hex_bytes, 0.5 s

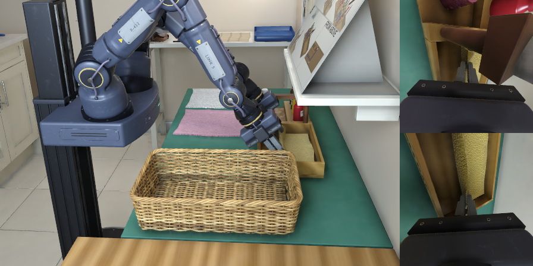R 210 558 1157, 60 80 -7, 79 -61 -9, 4. L 232 559 1337, 59 80 -7, 80 -60 -10, 5. Base. Camera 611, -1 39 92, 100 4 0

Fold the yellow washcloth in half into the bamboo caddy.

8056FF84D8C9809803FE78076FC85E8B8803800EF5800800800
